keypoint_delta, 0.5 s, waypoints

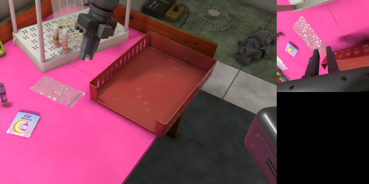R -79 665 844, -26 93 -25, 70 36 62, 18. Camera 766, 8 68 73, 99 -11 0

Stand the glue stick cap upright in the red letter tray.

R572499493488466452493465412
